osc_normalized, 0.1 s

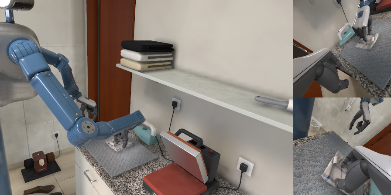R 597 -321 36, -1 4 -100, -16 99 4, 31, tips 21 29 176, 21 100 178, 9 62 106, -14 57 94, -30 56 85. L 504 -12 125, -1 1 -100, -94 33 1, 24, tips 21 -35 177, 21 -98 178, 9 -62 105, -14 -57 93, -30 -56 84. Camera -137 -1450 862, 61 72 -33, 78 -62 7

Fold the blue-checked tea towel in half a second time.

[0.001, 0.008, -0.001, 0.000, 0.000, 0.000, 0.43, -0.001, -0.017, -0.001, -0.002, 0.019, 0.000, 0.000, 0.000, 0.000, 0.000, 0.000, 0.000, 0.000, 0.000, 0.000, 0.000, 0.000, 0.000, 0.000, 0.000, 0.000, 0.66, 0.000, 0.000, 0.000, 0.000, 0.000, 0.000, 0.000, 0.000, 0.000, 0.000, 0.000, 0.000, 0.000, 0.000, 0.000]
